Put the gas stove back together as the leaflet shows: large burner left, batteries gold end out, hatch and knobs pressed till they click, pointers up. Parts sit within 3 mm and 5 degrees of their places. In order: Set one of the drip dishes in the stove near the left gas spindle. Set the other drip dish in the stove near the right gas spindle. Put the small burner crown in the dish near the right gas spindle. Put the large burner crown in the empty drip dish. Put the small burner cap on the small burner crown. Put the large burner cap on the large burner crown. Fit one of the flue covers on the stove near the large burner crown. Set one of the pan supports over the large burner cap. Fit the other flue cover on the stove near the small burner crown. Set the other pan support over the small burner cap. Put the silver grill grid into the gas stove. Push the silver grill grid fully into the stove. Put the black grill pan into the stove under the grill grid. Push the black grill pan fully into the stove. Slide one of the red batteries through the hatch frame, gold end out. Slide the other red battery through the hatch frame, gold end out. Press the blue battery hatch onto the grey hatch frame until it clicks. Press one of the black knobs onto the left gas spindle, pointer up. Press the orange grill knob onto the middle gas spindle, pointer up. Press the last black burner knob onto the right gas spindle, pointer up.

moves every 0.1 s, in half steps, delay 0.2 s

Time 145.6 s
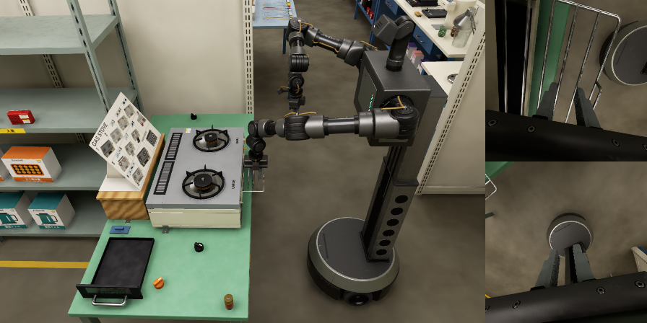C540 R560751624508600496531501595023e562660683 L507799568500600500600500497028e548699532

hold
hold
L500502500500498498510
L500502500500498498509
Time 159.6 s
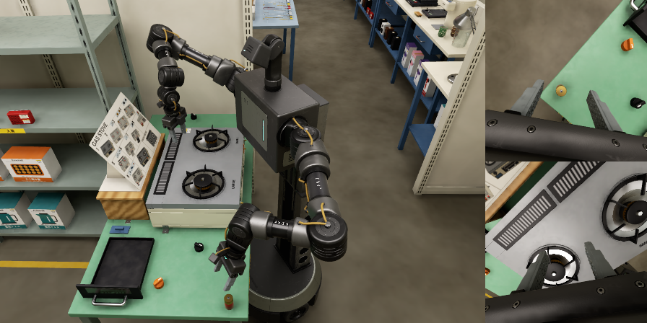C540 R422729565505600505552494585058e408640620 L476762406465592483455499589070e553687392

R459528596505564512500
R455534594504562513500
R453540593504562515500
R453544593503562517500
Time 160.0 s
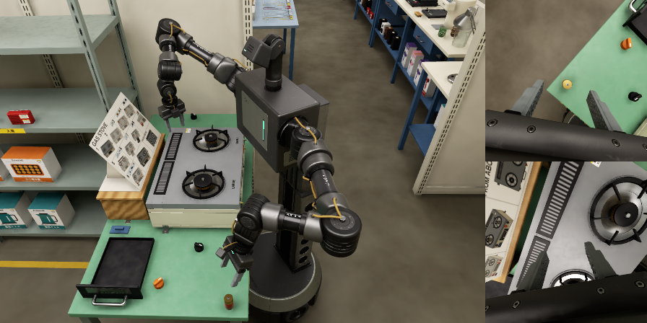C540 R414732585501600507585496553058e413642638 L481755405466593484455499589070e558684392

R456546592500562518500e524554572
R454548591499562520500e528554573
R451552589498560521500
R447556588495560522500
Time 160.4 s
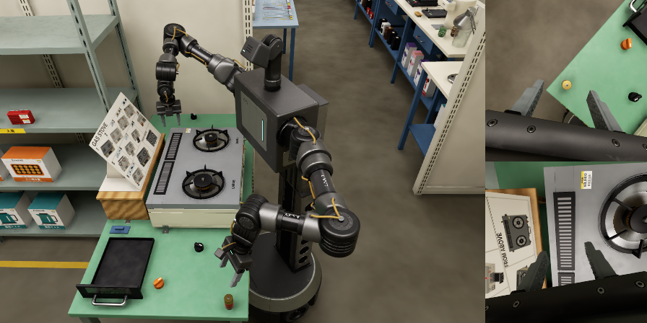C540 R405741604494599509599505512058e417653654 L480755405467593484455499589070e558684392

R447558588492558525500
R447560588491558527500
R445560587488558528500
R443560583486556529500e558578558
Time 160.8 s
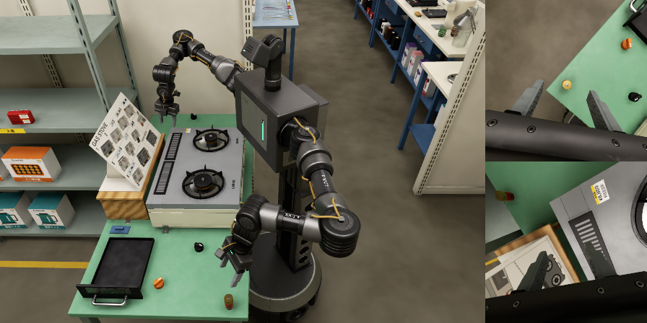C540 R395752622483598510593519469058e424667669 L480755405467593484455499589070e558684392

R441562582482554531500
R441562582481552533500
R438562583477552533500e563542540
R439560581475548532500e552524531
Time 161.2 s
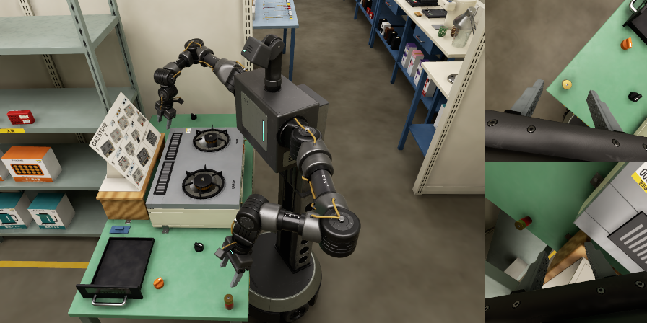C540 R385764637471595510573528437058e436682681 L481755405467593484455499589070e558684392

R436560582472546533500e538512523
R433560580470546534500e517506511
R430558577467544535500e494504499
R427556573464540536500
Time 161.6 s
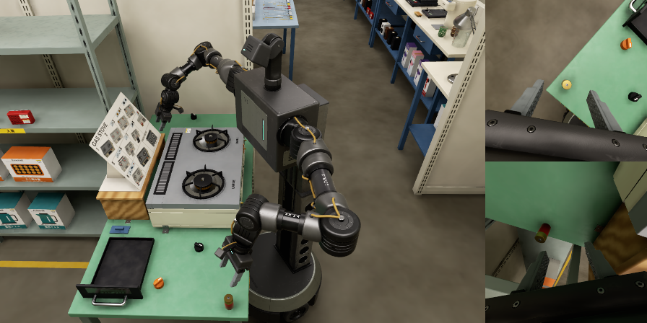C540 R372778656453588508534526410058e446688687 L480755405466593484455499589070e558683392

R435548562467532530500
R447536547472522524500e465520476
R468518524483512516500e478518482
R487506507e492510494
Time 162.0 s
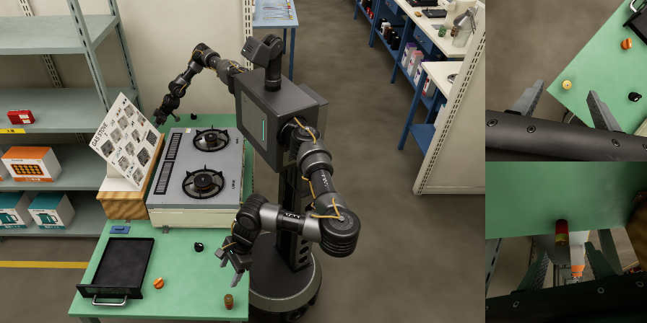C540 R359790671437577504502508400058e443689685 L480755405467593484455499589070e558684392

hold
hold
hold
hold
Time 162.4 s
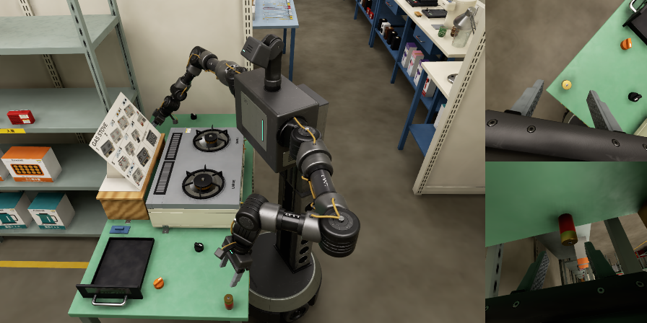C540 R355792674432573502496500400058e440691683 L480755405467593484455499589070e558684392

hold
R498500499
R498500499 L500500500
hold
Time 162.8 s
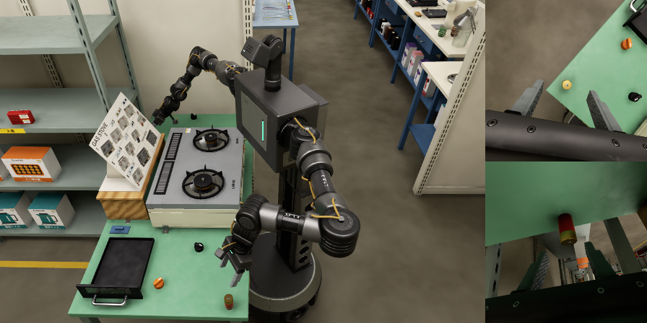C540 R355792674432573502497500400058e440691683 L480755405467593484455499589070e558684392

hold
R484516496
R470532494
R463540493 L498500499
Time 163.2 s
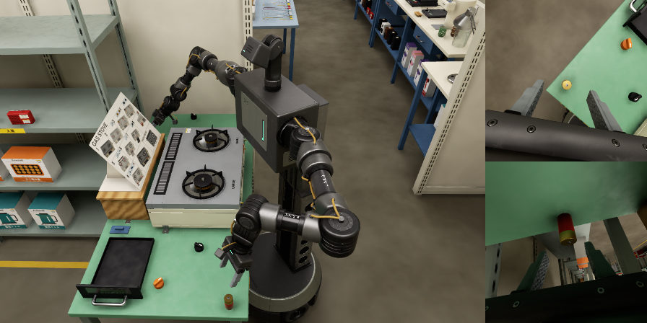C540 R354793674432573502497500400058e440692683 L480755405467593484455499589070e558684392

R465538498
R470530501
R479522501e483526480
R490512502500502500500
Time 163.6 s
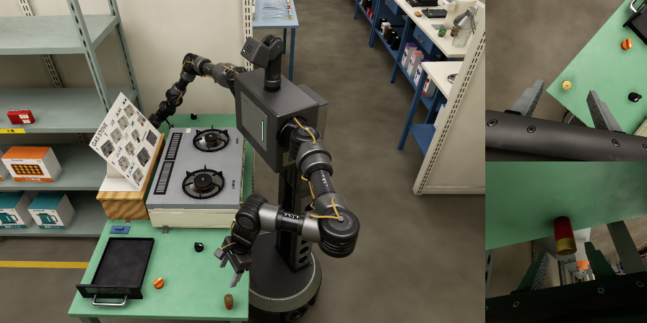C540 R347800673432573502497500400058e431697676 L480755405467593484455499589070e558684392

hold
hold
L500500500
hold
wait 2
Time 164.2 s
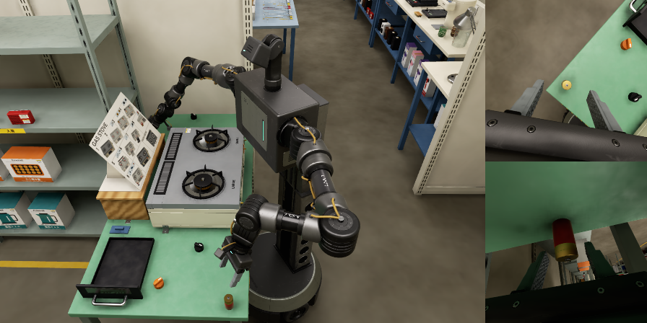C540 R345803673432573503496500400058e429700674 L480755405467593484455499589070e558684392

R502498501
hold
hold
R501498498
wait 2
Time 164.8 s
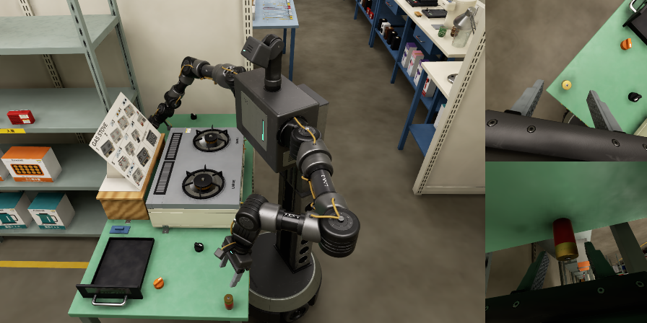C540 R345802674432573503496500400058e429700674 L480755405467593484455499589070e558684392

R500500500500500500460
R500500500500500500460
R500500500500500500460
R500500500500500500460
R502500501500500500468
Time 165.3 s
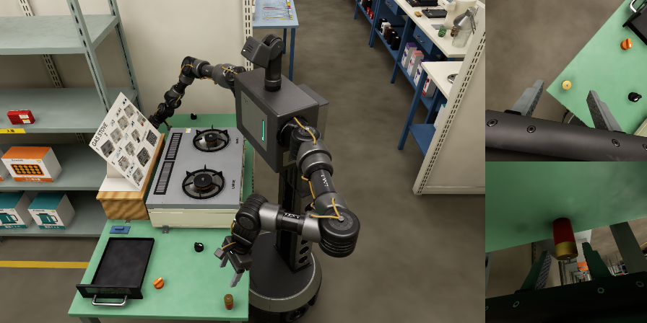C540 R345802673432573503496500400044e429700674 L480755405467593484455499589070e558684392

hold
R503482499
R503450499499500497500
R504416496
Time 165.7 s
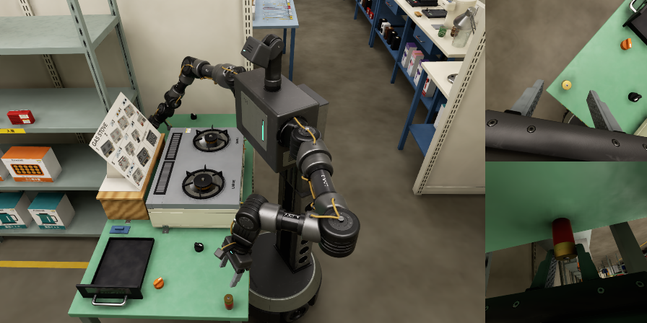C540 R345802673432573503496500400032e429700674 L480755405467593484455499589070e558684392

R513396491498498495500
R521390481499498493500
R526390475497498492500
R531396464497498492500
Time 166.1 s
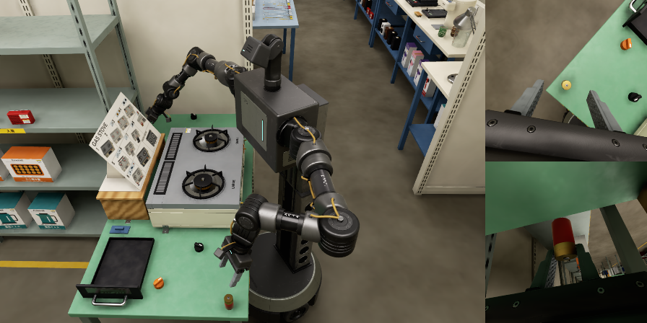C540 R346788673433575502496500400032e437692681 L480755405467593484455499589070e558684392

R538404456498498490500
R546412445498498490500
R554426433498498490500
R560454425497498492500
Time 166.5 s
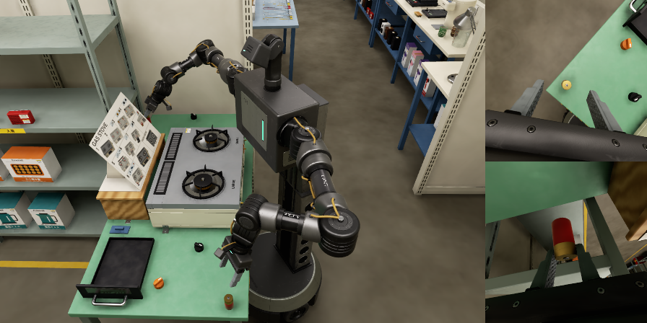C540 R353767666438578500498498400032e448686688 L480755405467593484455499589070e558684392

R562490421497500492500
R550512436499500493500
R526514466
hold
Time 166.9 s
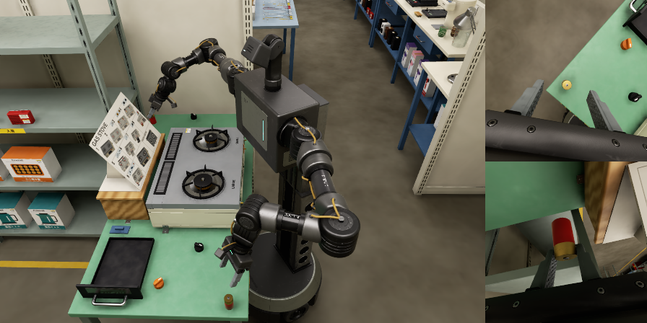C540 R366758650443582499498497400032e452684690 L480755405467593484455499589070e558684392

hold
hold
hold
R501498498 B500500495
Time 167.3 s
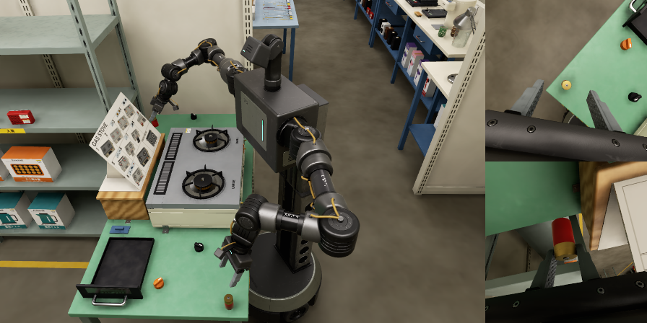C540 R368759648444583499498497400032e451684689 L480755405467593484455499589070e558684392

B500500486
B500500474
R500500504 B500500464
R502500505 L498498504 B499500456
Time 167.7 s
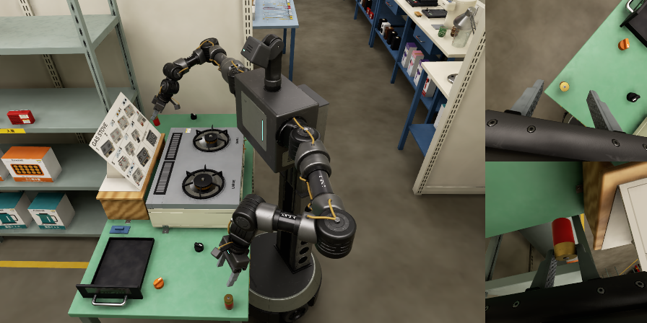C540 R371759651444583500496497400032e453684690 L476755406466593485457499590070e555684392

B499500447
B500500440
R502498501 L500500500 B500500433
B499500428
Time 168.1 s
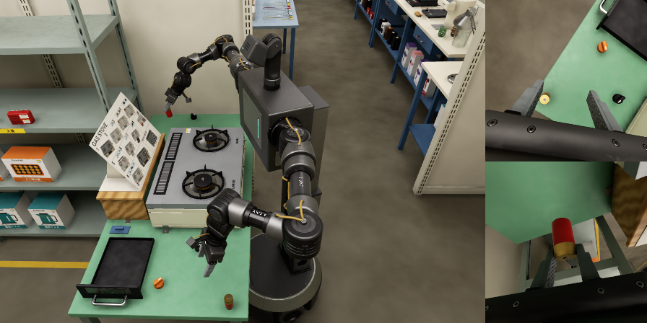C540 R384759671445583507484497401032e472684700 L459755415465593489468499595070e534684391

R502500502 L498500502 B499500424
B499500421
B499500419
B499500418
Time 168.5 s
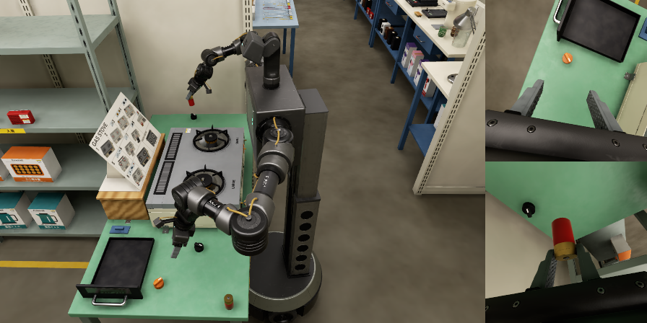C540 R417759704448583520461497408032e505684710 L428755437463593498491499600070e500684395

B500500420
B500500422
B500500427
B499500432
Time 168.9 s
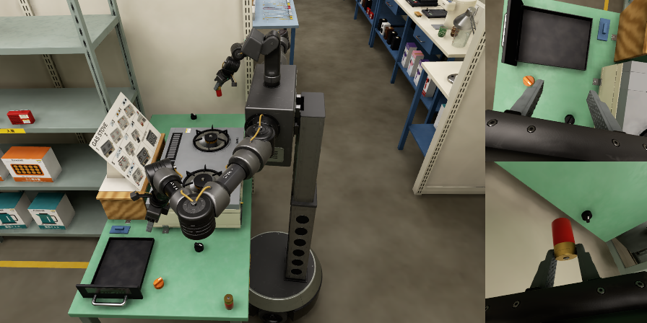C540 R457759728454583532440497420032e544684713 L404755466463593506516499599070e463684408

B499500437
B499500445
R499498498 L501500497 B500500453
R497498497 B500500462
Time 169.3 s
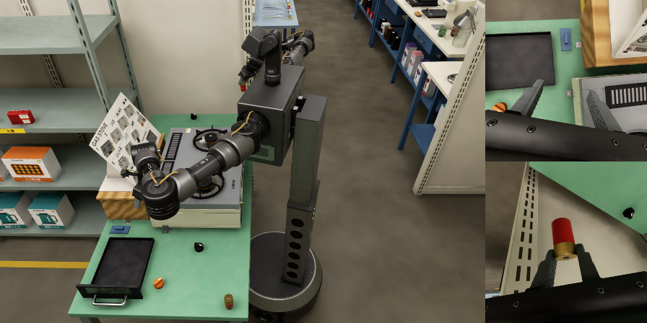C540 R494759740461583540425497434032e577684708 L390755494465593514535499594070e435684426

L500500496 B500500472
B500500482
R496498497 L502500495
hold
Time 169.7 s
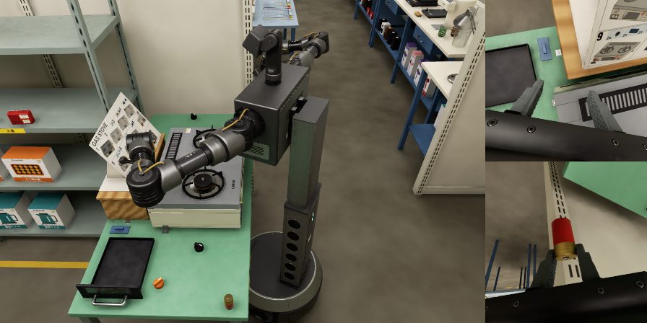C540 R512759743465583544419497441032e595684702 L385755509467593517544499590070e421684439

hold
hold
hold
hold
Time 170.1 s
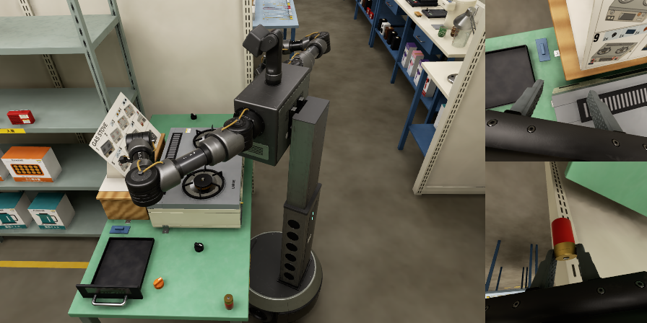C540 R514759743466583544418497442032e597684701 L385755510467593517545499589070e420684440

L493516465511496490460
L485534427519490481500
L478540401522486477500
L477534397519488477500
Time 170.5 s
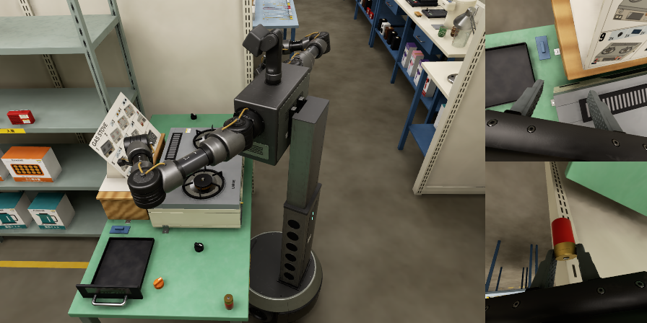C540 R514760744466583544418497442032e597684701 L384757506471593520543494590070e422684437

L476530400516488478500
L478530404510488479500
L478528404504488482500
L478528399501488484500
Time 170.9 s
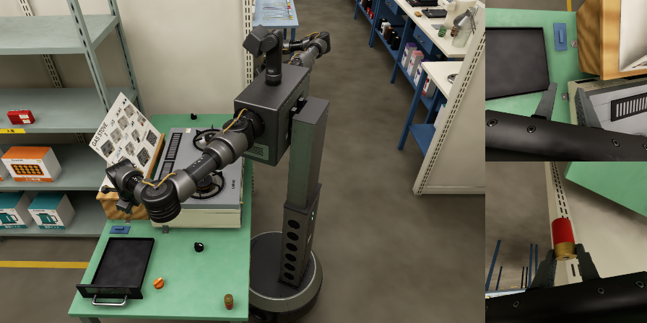C540 R514759743466583544418497442032e596684701 L380763488482594530534477591030e435686426

L476528396496488484500
L477530393491488487500
L477530397487488489500
L480530396484488490500
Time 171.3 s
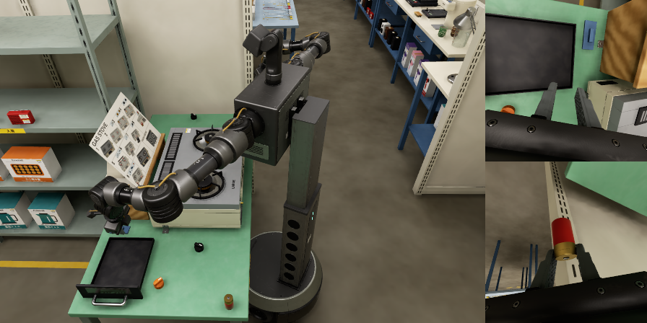C540 R514759743466583544418497442032e596684701 L374770465493595530522472594030e436686425

L480530396480488492500
L482530395478488493500e464506527
L482534395477490494500e464508534
L484534394475490495500
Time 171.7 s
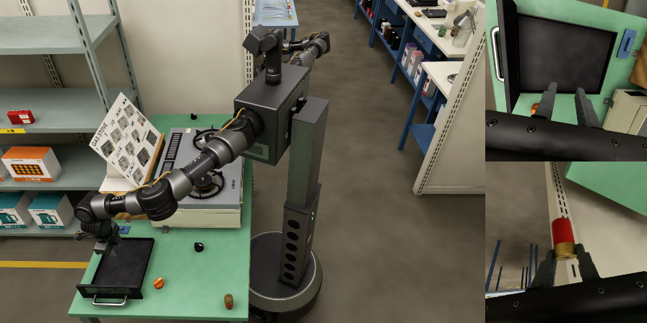C540 R514759743466583544418497442032e596684701 L370776443497598519512482598030e431688429

L488534403478492496500
L491530417480492497500
L494518449
hold
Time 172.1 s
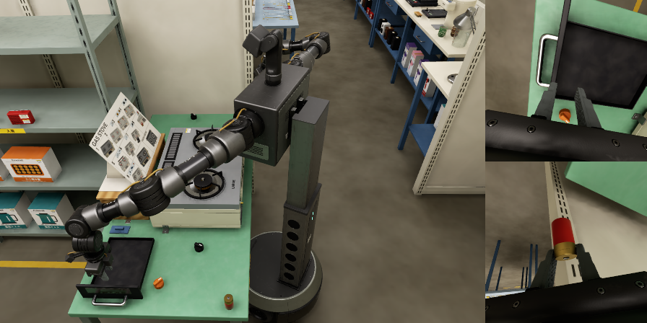C540 R514759743466583544418497442032e597685701 L368782425500600506506494600030e423691437

hold
L500500500498500501500
hold
hold
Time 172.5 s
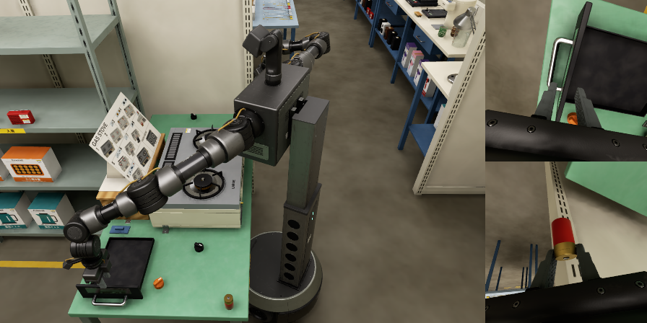C540 R514759743466583544418497442032e596684701 L367784418500600501504499600030e420694440

L491522505
L485540506
L485552506
L492552502
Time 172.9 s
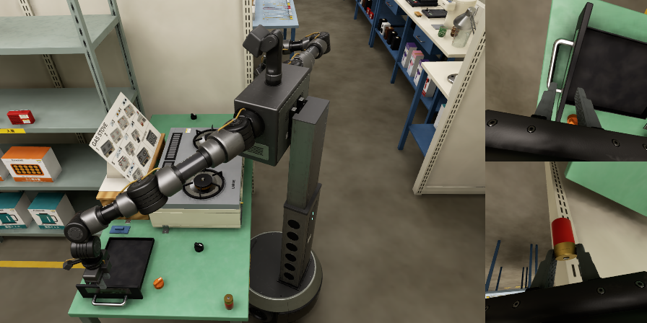C540 R514759743466583544418497442032e596684701 L366787419500600500504500600030e420694441

L498546501
L502534499
L502518499
hold
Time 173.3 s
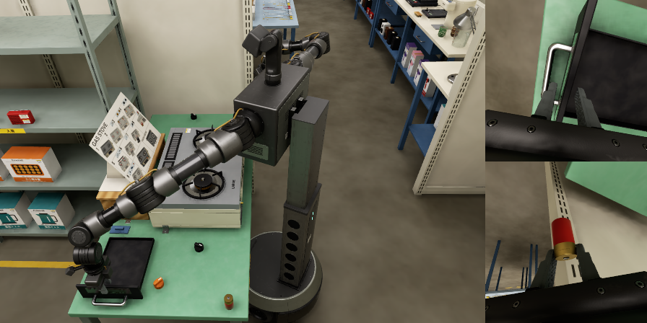C540 R514759743466583544418497442032e597685701 L365797419500600500504500600030e415703449

hold
hold
L499500498500500500470
hold
L500500500
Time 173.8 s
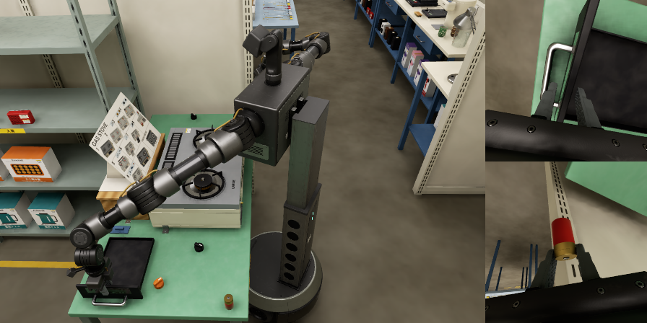C540 R514759743466583544418497442032e596685701 L365798419500600500504500600030e415705450

hold
hold
hold
L502488499
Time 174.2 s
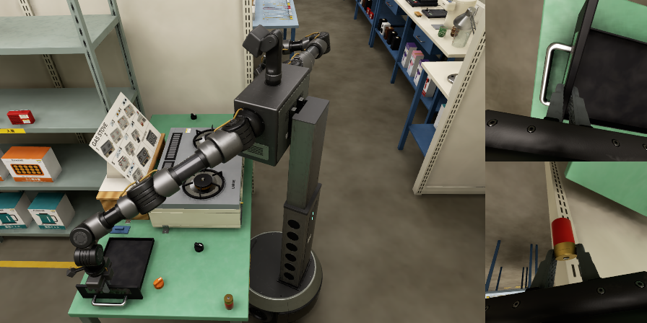C540 R514759743466583544418497442032e597685701 L365798419500600500504500600010e415705451

L502470499
L501446502500500500500
L502426508
L503410510
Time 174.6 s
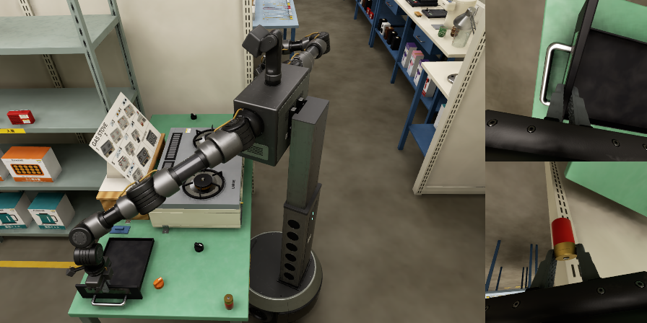C540 R514759743466583544418497442032e597685701 L365797419500600499504501600010e415703448

L503406505
L502408499
L501412497
L499430498e504462494
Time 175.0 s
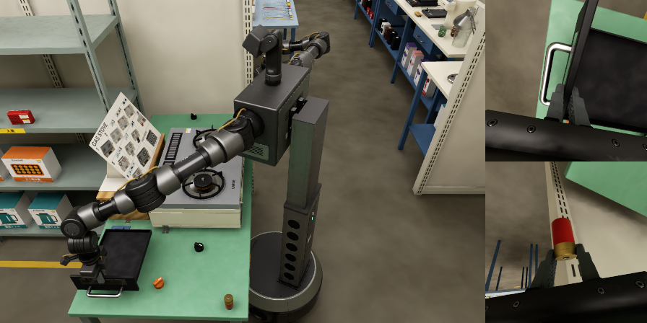C540 R514759743466583544418497442032e596685701 L365782420500600498504502600010e419692442

L502462499e503478496
Le501490497
hold
hold
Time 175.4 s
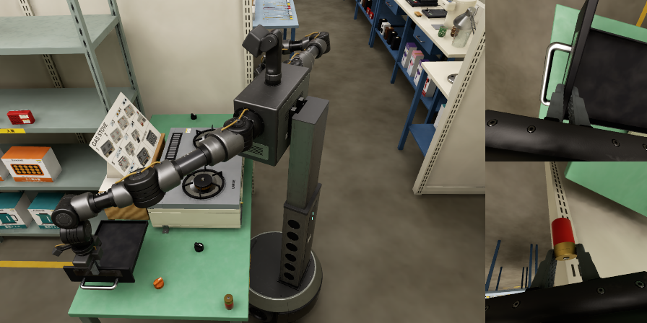C540 R514759743466583544418497442032e596684701 L364767419500600499504501600010e420685440

L502496504504500500500
hold
hold
hold
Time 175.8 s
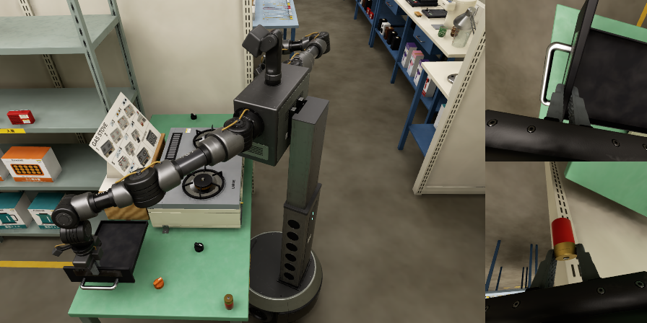C540 R514759743466583544418497442032e596684701 L364767419500600499504501600010e420685440

hold
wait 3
B498500499
L504494503 B492500499
B483500497
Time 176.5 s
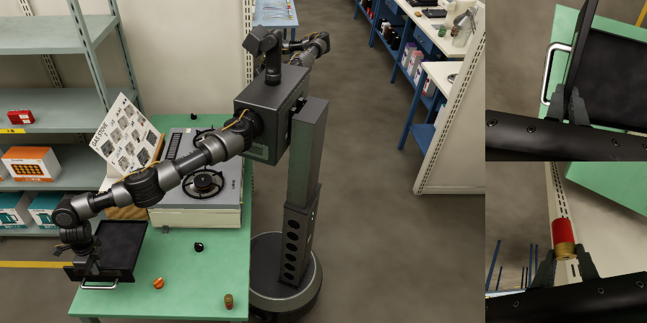C540 R514759743466583544418497442032e596684701 L364767419500600500504500600010e420685440

B474500496
B466500495
B458500494
B451500492
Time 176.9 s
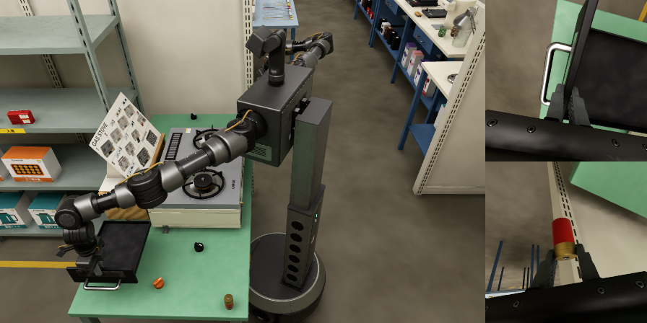C540 R518760742467583544418498443032e603684698 L367767418500600499504501600010e425685437

B444501490
B438501490
B436501491
B432500492
